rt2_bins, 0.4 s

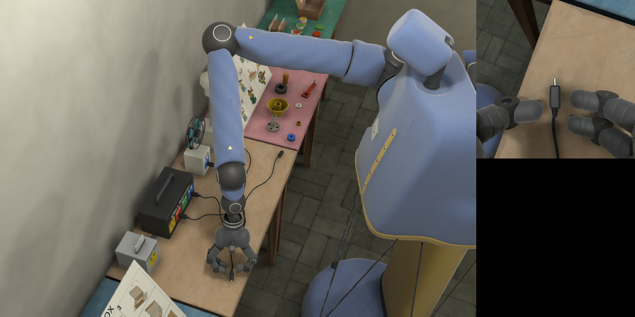R 589 212 25, 2 32 -95, 100 -5 0, 26, tips 0 -25 159, 15 24 160, -15 24 160. Base. Camera 555 1101 1501, 1 -69 -73, -100 -2 0

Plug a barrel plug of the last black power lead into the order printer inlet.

0 128 130 117 128 128 128 211 128 128 128 128 128 128 128 128 128 128 128 128
